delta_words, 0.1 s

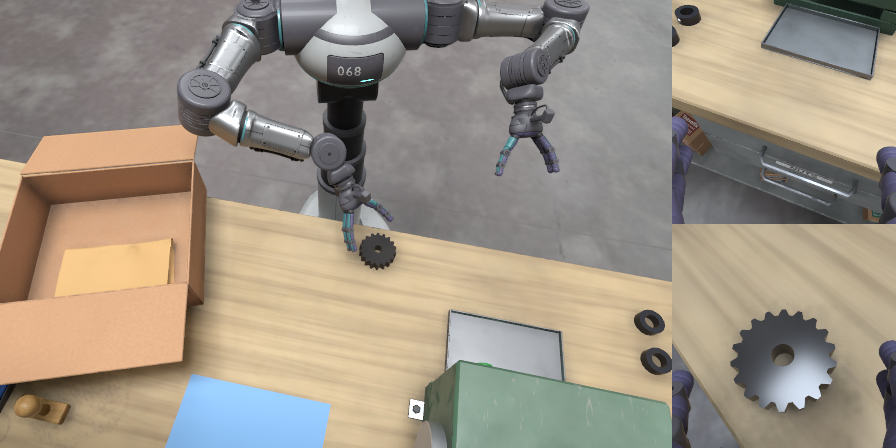R 80 686 391, 48 68 -55, -75 0 -66, 83, tips 0 -50 96, 8 49 97, -8 49 97. L 352 585 465, 8 58 -81, -100 0 -9, 83, tips 0 51 96, 8 -49 96, -8 -49 97. Camera 743, 2 86 51, 100 -2 0

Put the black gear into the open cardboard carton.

R right 0 tipaway 0t500500501i500501500m500500500 L right 30 up 11 away 11 ccw 4i500500500m500500500
